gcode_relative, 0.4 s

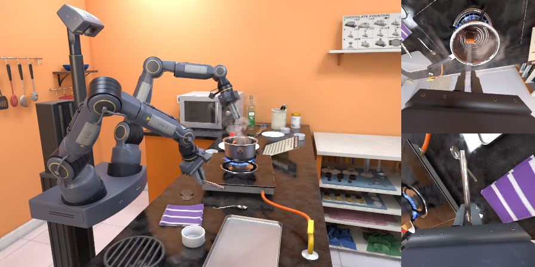R 477 34 974, 16 39 -91, -35 -84 -42, 12. L 555 361 1175, 43 -16 -89, 37 93 0, 11. Base. Camera 814 -1003 1430, -30 92 -24, 95 30 -1

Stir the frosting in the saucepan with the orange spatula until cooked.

T1 G91 G1 X0.6 Y-0.1 Z-0.3 A0.0 B0.0 C0.0 S0.0
T2 G91 G1 X4.2 Y38.6 Z0.5 A0.0 B0.0 C0.0 S0.2
